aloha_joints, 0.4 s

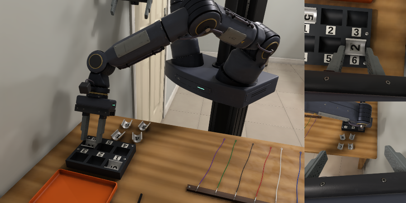R joints -5 -9 11 118 10 33 136, 420 -101 360, 56 50 -66, 71 -70 7, 110. L joints -9 73 17 58 107 -59 89, 684 80 41, 38 28 -88, 58 -81 -1, 39. Torso joints 518. Camera 883 630 455, -55 -70 -46, -79 61 1
[-0.154, 1.268, 0.300, 1.012, 1.867, -1.037, 1.561, 0.35, -0.095, -0.149, 0.186, 2.061, 0.176, 0.582, 2.378, 1.00, 0.518]

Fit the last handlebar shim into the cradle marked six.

[-0.152, 1.269, 0.302, 1.010, 1.870, -1.037, 1.564, 0.47, -0.095, -0.149, 0.186, 2.061, 0.176, 0.582, 2.378, 1.00, 0.518]
